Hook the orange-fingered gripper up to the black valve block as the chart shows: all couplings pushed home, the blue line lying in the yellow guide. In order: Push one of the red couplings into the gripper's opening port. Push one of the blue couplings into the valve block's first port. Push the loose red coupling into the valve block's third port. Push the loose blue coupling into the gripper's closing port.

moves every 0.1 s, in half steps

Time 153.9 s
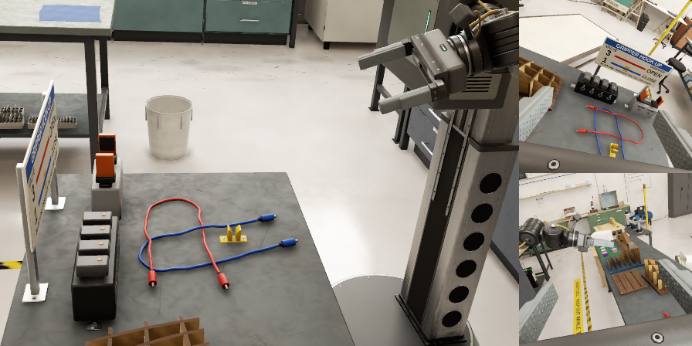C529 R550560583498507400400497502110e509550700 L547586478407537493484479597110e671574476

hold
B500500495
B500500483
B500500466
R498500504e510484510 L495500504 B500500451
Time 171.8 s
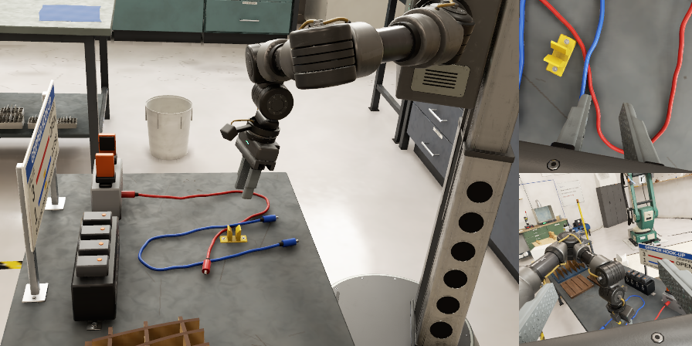C529 R540560618457507410410497543110e551550742 L506677543480598492462500592032e531583496

L593526498502494493500
L572522499502496493500
L539512499
L513504500
hold
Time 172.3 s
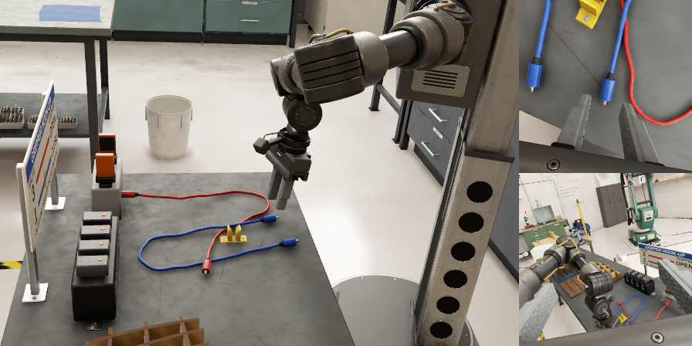C529 R540560618457507410410497543110e551550742 L521681543484599493459500591032e533587494

hold
L500500500
L497512500500500500493
L493534498e495514504
L489550496
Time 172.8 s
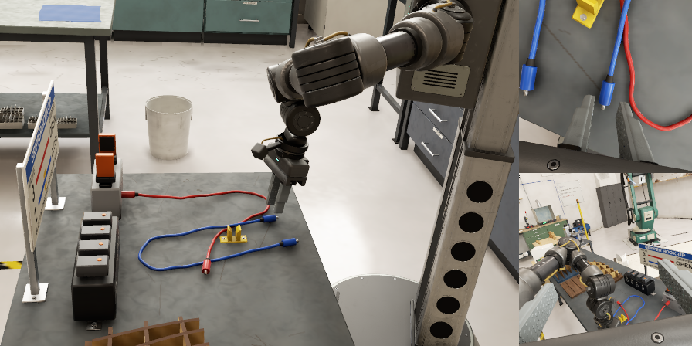C529 R540560618457507410410497543110e551550742 L520686543485599493459500591025e532588494

L489550496
L493536498
hold
hold
L500498500
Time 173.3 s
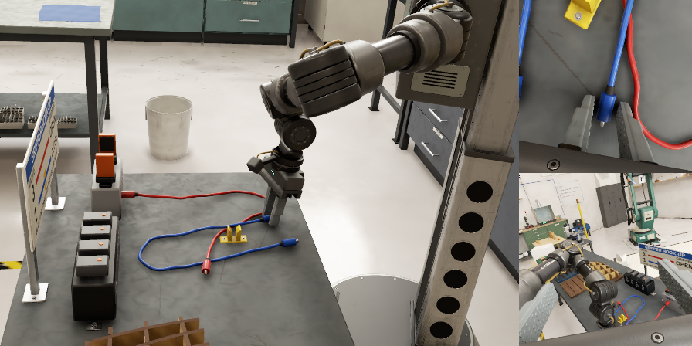C529 R540560618457507410410497543110e551550742 L518692542485599493459500591025e532592495

L500500500500500500475
hold
hold
hold
hold
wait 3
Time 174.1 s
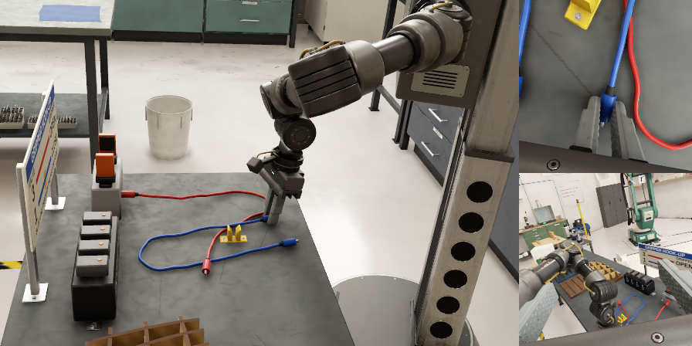C529 R540560618457507410410497543110e551550742 L518692542485599493459500591013e532592495

L486484518500496500500
L471466539500492500500
L455450561498486501500
L448440571498480501500
L438440568500468500500e441446581
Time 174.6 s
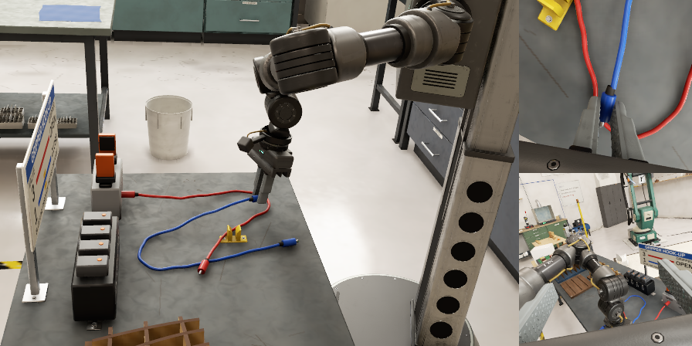C529 R540560618457507410410497543110e551550742 L510683553485598491450500587013e522586506

L436448555500454500500e451448579
L437462536500444500500e465450563
L441476518500440500500e475464553
L446486505501438502500
L450490497500438503500
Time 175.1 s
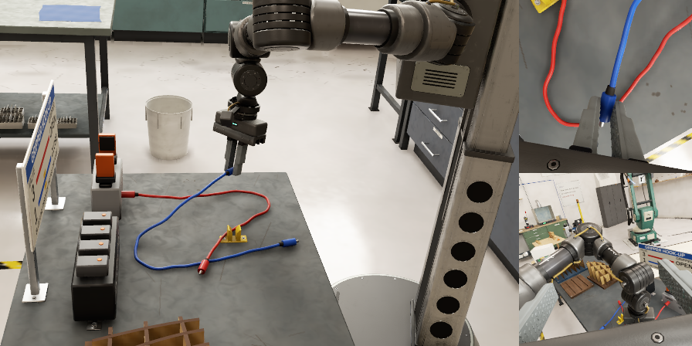C529 R540560618457507410410497543110e551550742 L496674561490599486419500559013e513576520

L453496490498438501500
L450498487500438500500
L450502483500438500500
L448506474500438500500
L443514457498438501500
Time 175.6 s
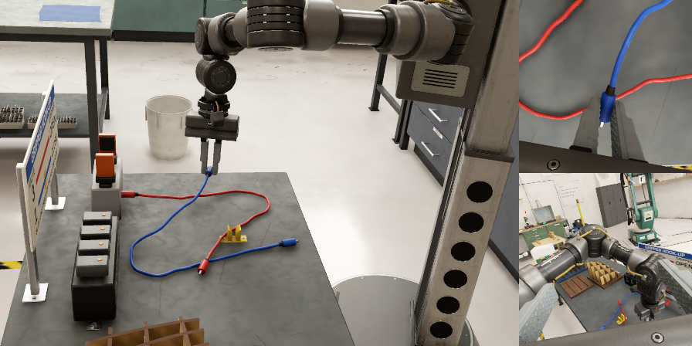C529 R540560618457507410410497543110e551550742 L484674558499598483400500507013e511578524

L442522438500444503500
L449534421500460503500
L459544411501476502500
L469550418500486500500
L478548437498492501500
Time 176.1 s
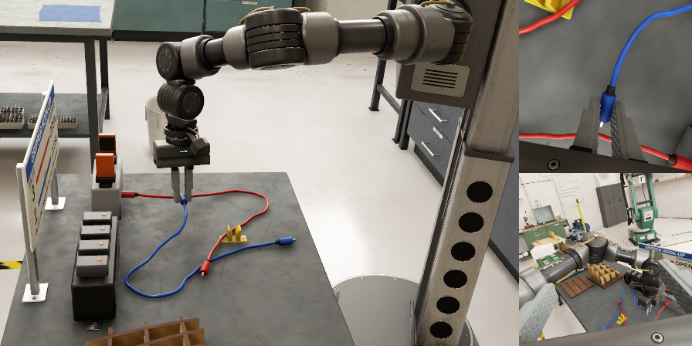C529 R540560618457507410410497543110e551550742 L470683538506599484405501469013e512586522

L486546461
L491542474500498500523
L496528488500500500500
hold
hold
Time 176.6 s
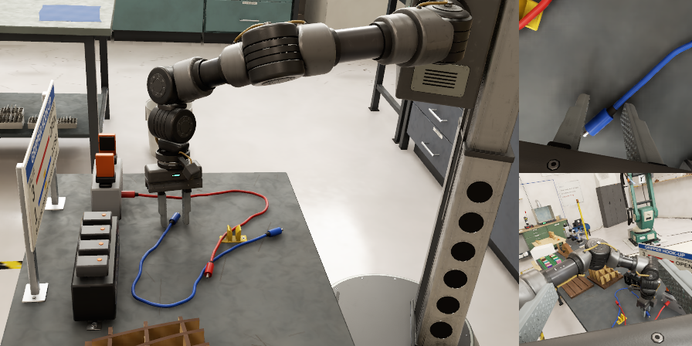C529 R540560618457507410410497543110e551550742 L468692532506598484406500467036e511592522

L500494500
L500474500497504500500
L500454500496508498500
L500446500496510498500
L502450499496508498500
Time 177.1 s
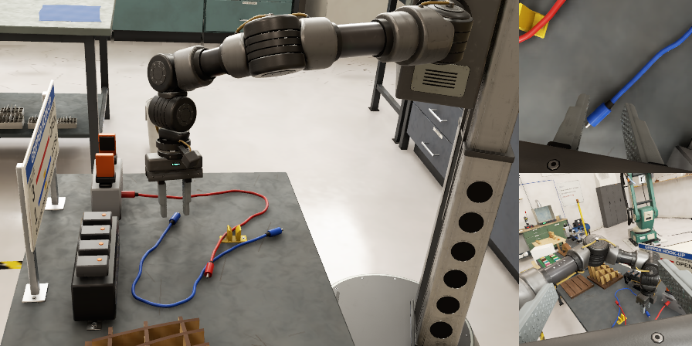C529 R540560618457507410410497543110e551550742 L468684532506598481404500472036e512587522

L502468499497506500500
hold
L500500500
hold
hold
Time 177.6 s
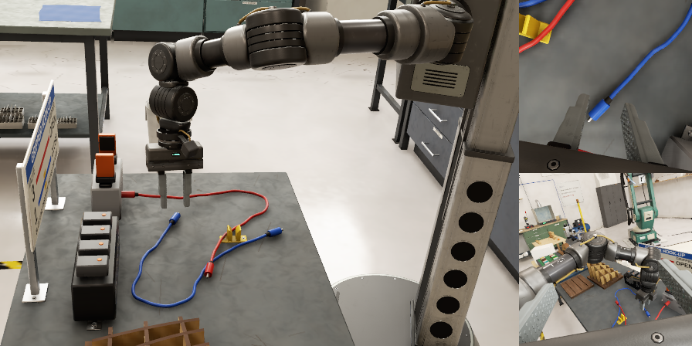C529 R540560618457507410410497543110e551550742 L468680532505598480403500474036e512585521

L502498499500514500496e502486499
L500494497497532500500
L499492496496548501500
L499492496496558501500
L500494493496562501500
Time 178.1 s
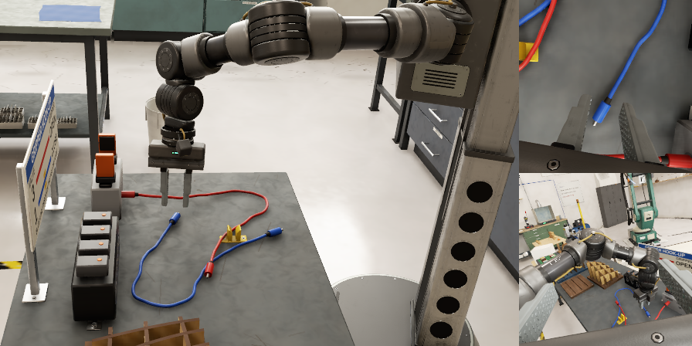C529 R540560618457507410410497543110e551550742 L468679531500597477400500498032e513581519

L500494493496564501500
L499494496496564501500e517498470
L498492497496564501500
L498494497497564502500e523504463
L496494498497564502500e529510456
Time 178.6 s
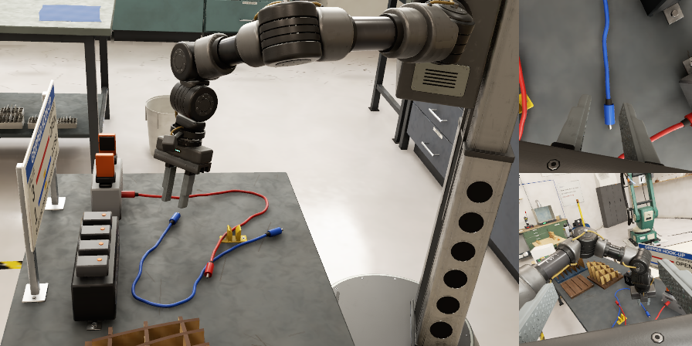C529 R540560618457507410410497543110e551550742 L468678530486596477415500553032e518579512

L498496497497564502500
L496496498498564504500
L496496498498564504500
L497496500498564504500e537512455
L497496500498564504500
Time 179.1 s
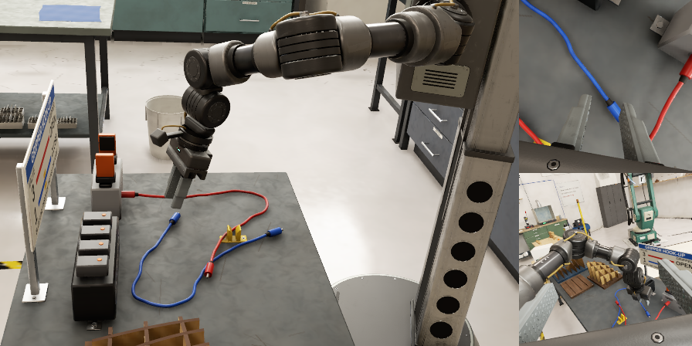C529 R540560618457507410410497543110e551550742 L467676529472595488462500593032e526582501

L497498500499564506500
L497498500501564504500
L497498500501564504500
L496498501501564504500
L498498501501564504500
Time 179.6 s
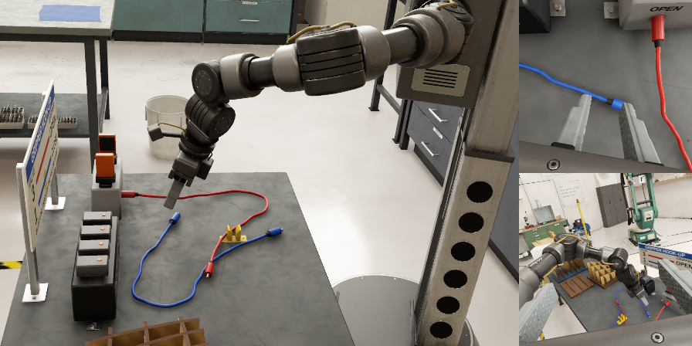C529 R540560618457507410410497543110e550550742 L466676529466594506518500598032e534583493

L498498501501564504500
L498500501504564505500
L498500501504566505500
L500500500504566505500
L499500498502564503500
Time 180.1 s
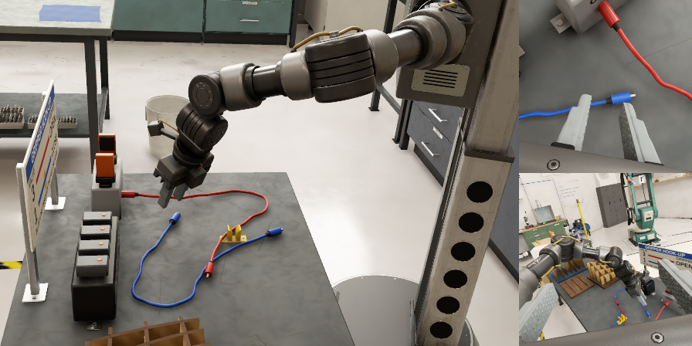C529 R540560618457507410410497543110e551550742 L465676529472592526568500573032e537584490

L499502498504564502500
L500502500504564502500e478510517
L500502500504564502500
L502504499504564502500
L500502497504564502500
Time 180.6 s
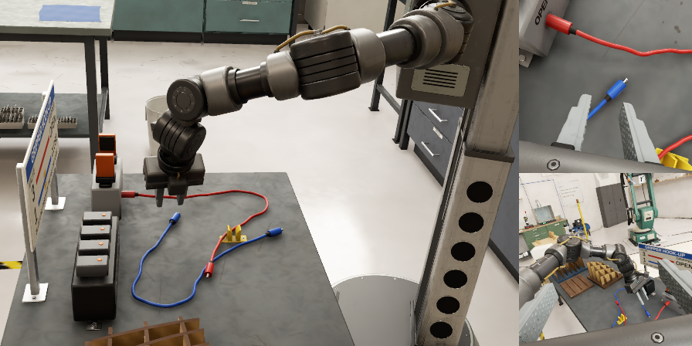C529 R540560618457507410410497543110e551550742 L465676529490591541597500525032e530585496

L500504497504562499500
L499504496504560499500
L499504496503552500500
L500502497503540500500
L502500499502522499500
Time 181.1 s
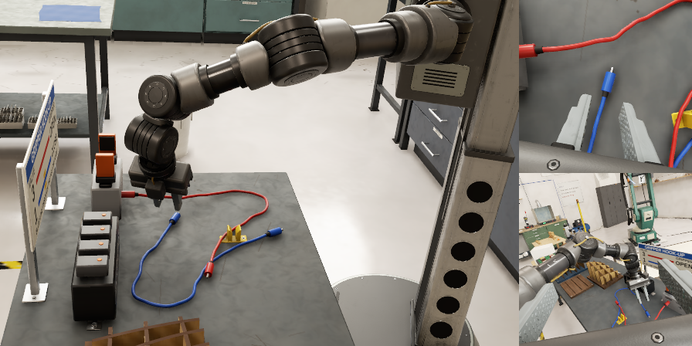C529 R540560618457507410410497543110e551550742 L465677528510589544597500477032e518585511

L502500499500508500500
hold
hold
hold
L502518513494500502496
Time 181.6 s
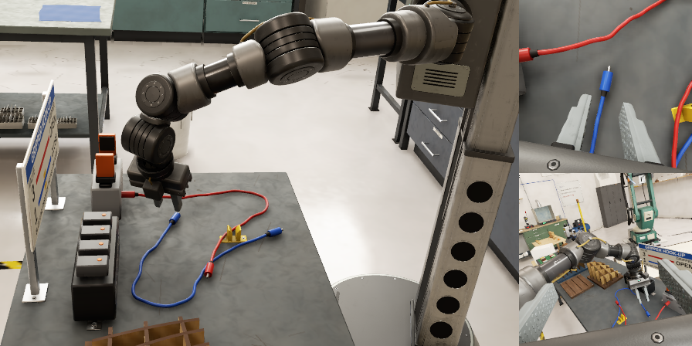C529 R540560618457507410410497543110e551550742 L465677528512589544596500474032e517585512

L506538528490502503500
L511550534487502502500
L509552533485500504500
L507546527488500504500
L504536519494500502500
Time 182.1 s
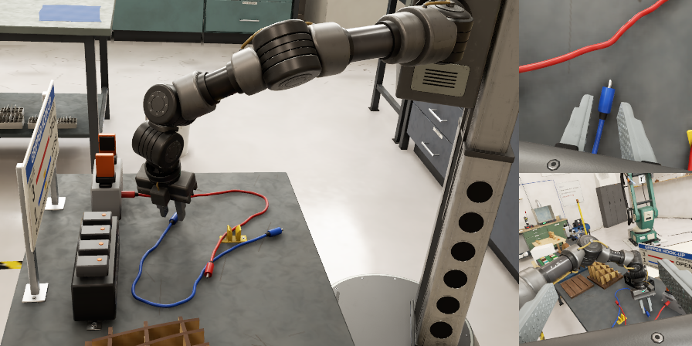C529 R540560618457507410410497543110e551550742 L467688535510593535596500473028e517589513

L502520509
L500506503
hold
L502500499498500501472
hold
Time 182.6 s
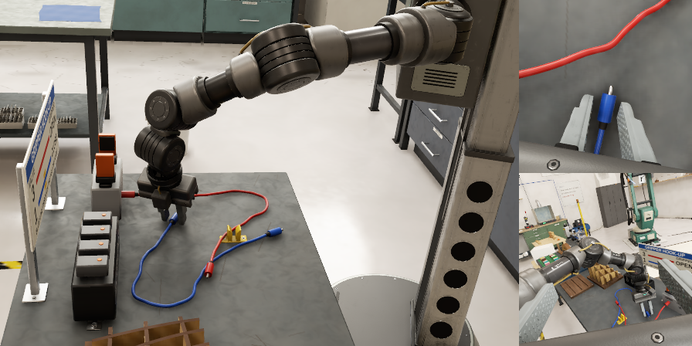C529 R540560618457507410410497543110e551550742 L467691536510594533596500473028e516590513

L500500500500500500500
hold
hold
hold
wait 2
L510494487500484500500
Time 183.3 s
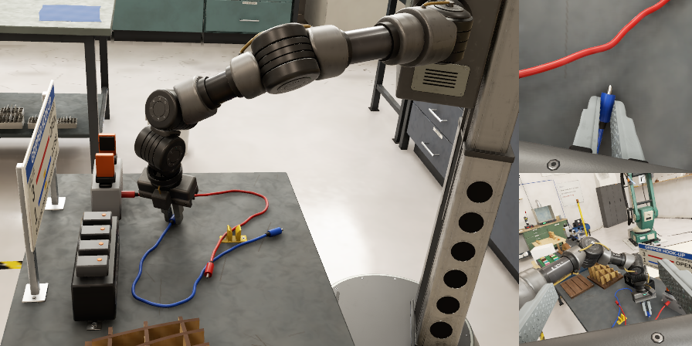C529 R540560618457507410410497543110e551550742 L467691536509594533596500473013e516590514

L520490473502468499500
L532484456503452500500
L538480447503442500500
L540478436504436502500
L535480427506438501500e593510414
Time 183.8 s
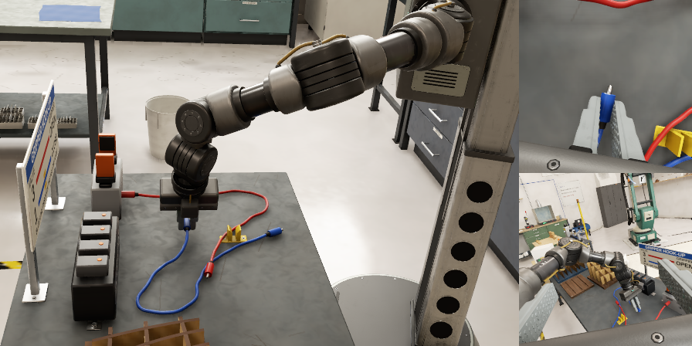C529 R540560618457507410410497543110e550550742 L475688525494593535599500515013e533589494

L525486409506446501500
L513494390503456500500
L500498383503468500500
L499502384503472500500
L511498397502462503500
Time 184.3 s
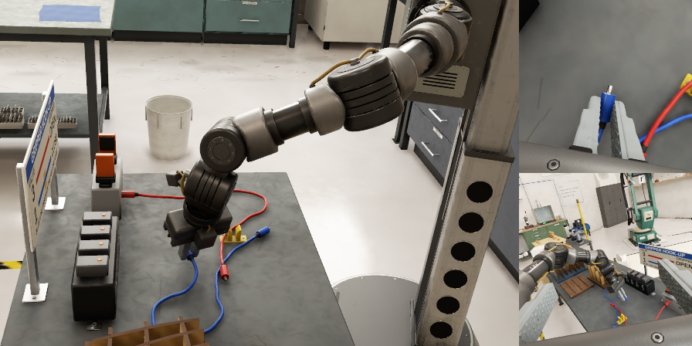C529 R540560618457507410410497543110e551550742 L478686498481592535587499550013e547591483

L527492415502446503500
L540486440501438502500
L546484461501436502500
L549482479500436503500
L548482487500436503500
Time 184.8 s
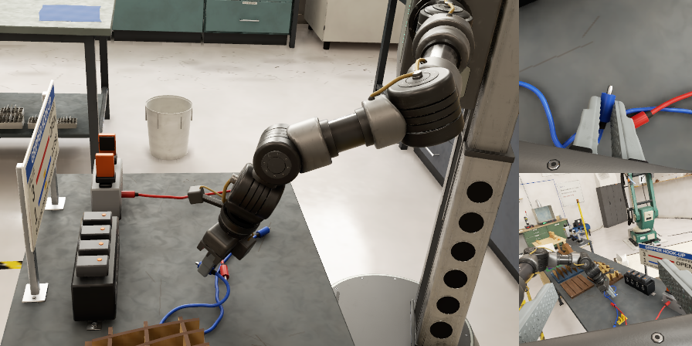C529 R540560618457507410410497543110e551550742 L489682483463591519545500589013e568591473

L550482493501436502500
L554484495501436502500
L554484495501436502500
L547484493500436500500e544504495
L528488487500438500500e518504497
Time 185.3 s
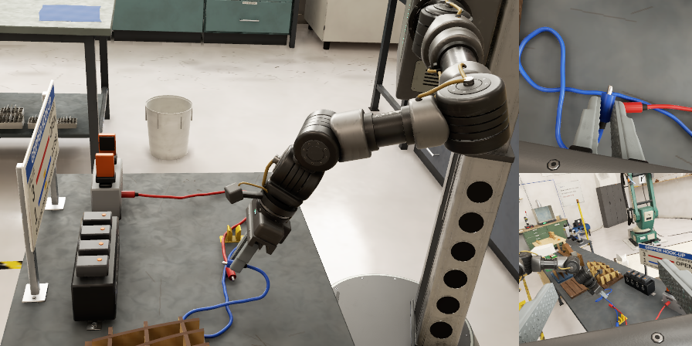C529 R540560618457507410410497543110e551550742 L501678482457590496489500599013e585591470

L502492479498444501500e488502501
L464502475500468500500
L433510473500492500500
L415516473499506498500
L413514473498510501500
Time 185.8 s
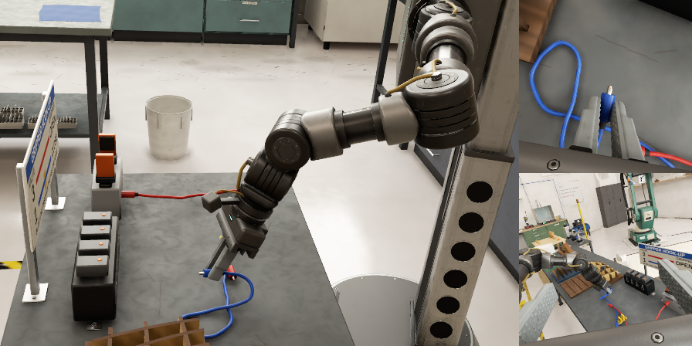C529 R540560618457507410410497543110e551550742 L488680475458590488473500596013e574591472

L413512473498512501500
L415512473500512500500
L415512476500512500500
L421512477498512501500e420500537
L434508482498508501500e433504534
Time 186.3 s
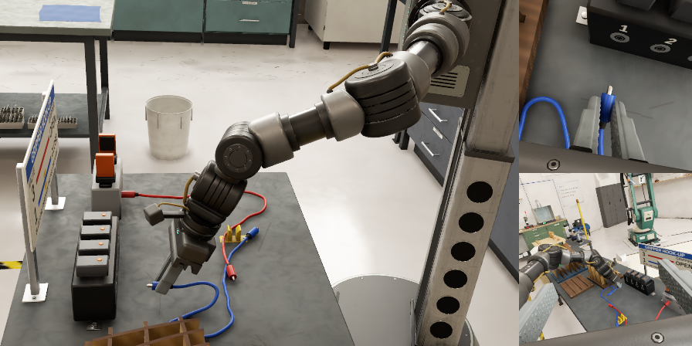C529 R540560618457507410410497543110e551550742 L467683468457590493483500599013e553592479

L449500488e449504528
L474500495
hold
L502500499
hold
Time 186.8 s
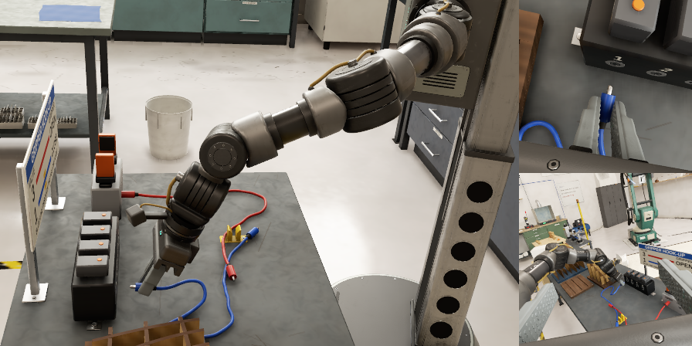C529 R540560618457507410410497543110e551550742 L462683467457590493484500599013e546592483

hold
L492500499501502492500
L482498496502502486500
L478498497501500484500
L480500497500500487500
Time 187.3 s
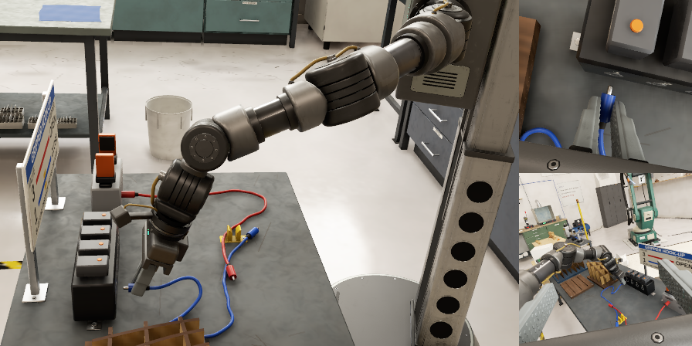C529 R540560618457507410410497543110e551550742 L458683467465593494484500599013e539593489

L482498499
L480498497500500500500
L467500492499500506500
L454502492498500507500
L454502492498500507500
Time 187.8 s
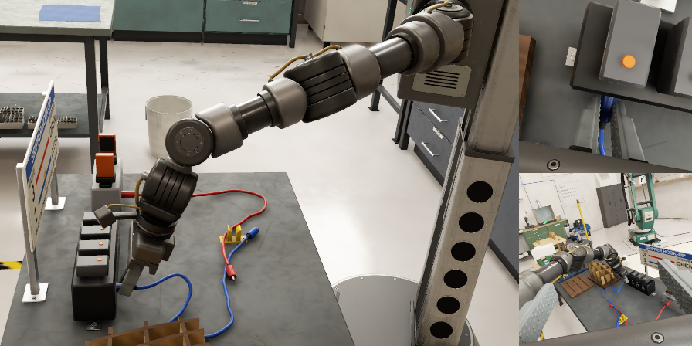C529 R541559618457507410410497543110e551550741 L454683466466594495484500599013e530596497

L470502493
L484502495498500507500
Re519472506 L496502498498500504500
L503500500498500501500
L506500501
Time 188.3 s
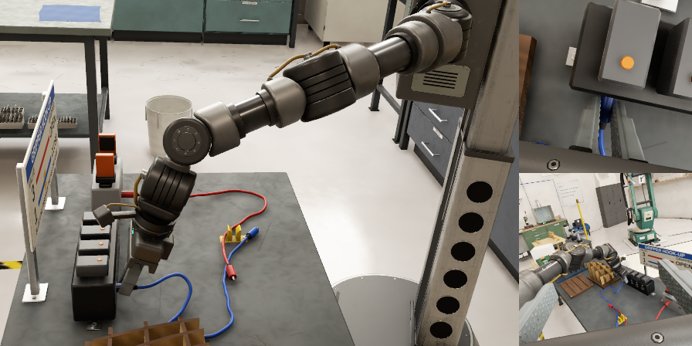C529 R540560618457507410410497543110e553546742 L454683466467594494484500599013e530595496

Re478530494 L506500501
hold
hold
Re518476504 L506500501
hold
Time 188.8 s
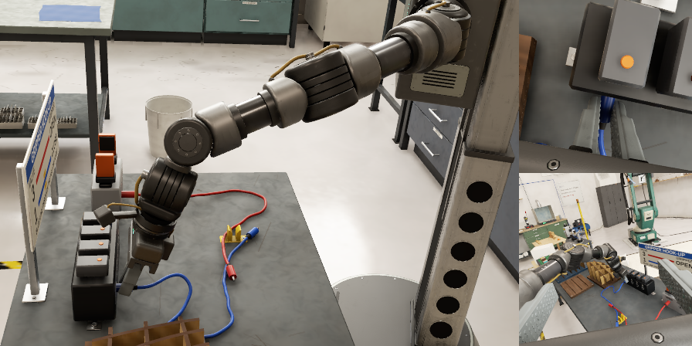C529 R540560618457507410410497543110e552549742 L454683466466594494484500599013e531595495

Re501500502
hold
hold
Re492510496 L507500502
hold
